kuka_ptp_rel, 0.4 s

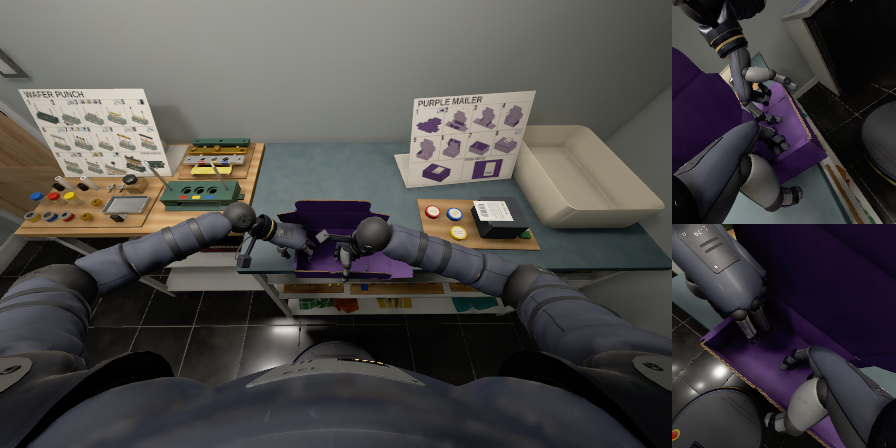R joints 37 29 -70 112 36 -80 69, 373 -17 923, -41 16 -90, 91 15 -39, 71, tips 15 7 124, 24 86 125, 5 101 126, -9 40 66, -21 39 59. L joints 40 47 -70 102 85 -48 -52, 417 109 913, 3 -6 -100, -2 100 -6, 53, tips 15 -11 124, 24 -80 126, 6 -78 125, -10 -41 60, -22 -40 55. Torso joints 849. Base. Head 0 57. Camera 117 -1 1547, 55 0 -84, 0 -100 0

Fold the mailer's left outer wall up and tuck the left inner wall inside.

R: PTP_REL {A1 3.32, A2 5.67, A3 2.31, A4 10.41, A5 4.92, A6 -4.53, A7 0.28}
R: GRIP(64.9)
R: SET_middle({middle_x 1.9, middle_y -18.1, middle_z -0.1})
L: PTP_REL {A1 0.12, A2 -0.13, A3 -0.03, A4 -0.03, A5 -0.23, A6 -0.12, A7 0.47}
L: GRIP(89.8)
L: SET_thumb({thumb_x 0.1, thumb_y 5.5, thumb_z 0.7})
L: SET_index({index_x 0.2, index_y -9.4, index_z 0.0})
L: SET_middle({middle_x 0.0, middle_y -11.7, middle_z -0.2})
L: SET_ring({ring_x 0.2, ring_y -1.4, ring_z 4.9})
L: SET_little({little_x 0.5, little_y -0.1, little_z 1.6})
SET_base({forward 0.1, left 0.0, turn_left 0.05})
